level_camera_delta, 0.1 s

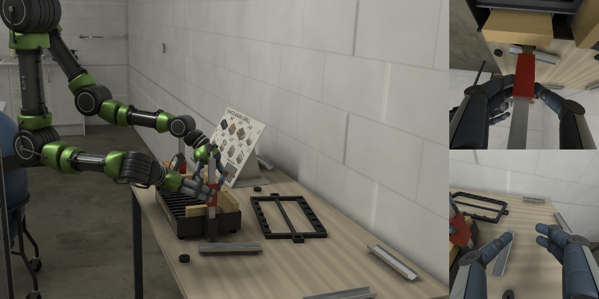R -38 514 1383, 91 40 13, 25 -26 -93, 37, tips 0 -28 145, 12 27 146, -12 27 146. L -29 546 1533, 16 74 -65, 96 4 28, 23, tips 0 20 144, 12 -20 146, -12 -20 146. Base. Camera 728, 1 26 96, 100 -2 0

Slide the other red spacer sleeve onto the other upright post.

R500500500500500500499t500500500i500500500m500500500 L500536500500500500485t500471486i500526488m500528486 B500500500
